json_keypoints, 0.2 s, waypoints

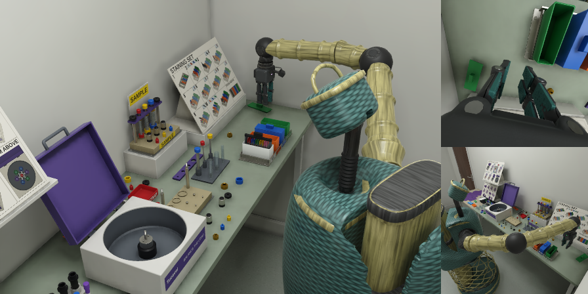R 844 -495 928, -1 1 -100, -27 96 1, 28. Base. Camera -598 977 1922, 66 -55 -52, -65 -76 -2
{"arm": {"points": [845.4, -496.2, 1047.9, 850.5, -518.6, 927.7, 837.3, -472.0, 928.2]}, "base": [0.0, 0.0, 0.000]}

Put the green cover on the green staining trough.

{"arm": {"points": [888.5, -526.7, 1039.2, 893.5, -549.7, 919.1, 882.4, -502.6, 919.3]}}
